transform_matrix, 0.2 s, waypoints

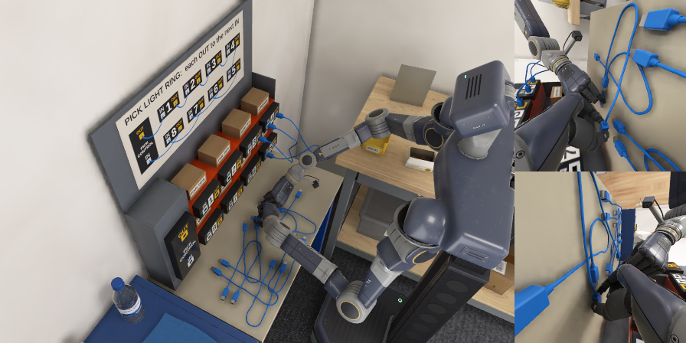R 579 -9 13, 68 20 -70, -29 96 0, 4, tips 15 34 125, 15 62 126, 6 43 75, -10 40 66, -22 39 60. L 562 92 46, 70 -2 -71, 3 100 0, 3, tips 15 -34 124, 16 -59 126, 6 -45 62, -10 -42 56, -22 -42 51. Base. Camera 193 839 1280, 30 -58 -76, -89 -46 1
right matrix: -0.670 -0.291 0.683 0.579 -0.207 0.957 0.205 -0.009 -0.713 -0.004 -0.701 0.013; gripper: 0.004; thumb: 0.015 0.034 0.125; index: 0.015 0.062 0.126; middle: 0.006 0.043 0.075; ring: -0.010 0.040 0.066; little: -0.022 0.039 0.060
left matrix: -0.709 0.032 0.705 0.562 0.025 0.999 -0.020 0.092 -0.705 0.004 -0.709 0.046; gripper: 0.003; thumb: 0.015 -0.034 0.124; index: 0.016 -0.059 0.126; middle: 0.006 -0.045 0.062; ring: -0.010 -0.042 0.056; little: -0.022 -0.042 0.051
base: 0.000 0.000 0.000

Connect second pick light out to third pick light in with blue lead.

right matrix: -0.671 -0.290 0.683 0.580 -0.208 0.957 0.202 -0.010 -0.712 -0.006 -0.702 0.013; gripper: 0.000; thumb: 0.019 0.069 0.107; index: 0.022 0.028 0.108; middle: 0.006 0.043 0.072; ring: -0.010 0.040 0.063; little: -0.021 0.039 0.057
left matrix: -0.706 0.031 0.708 0.563 0.020 1.000 -0.024 0.091 -0.708 -0.003 -0.706 0.048; gripper: 0.000; thumb: 0.018 -0.050 0.119; index: 0.019 -0.042 0.120; ring: -0.011 -0.042 0.056; little: -0.021 -0.041 0.051
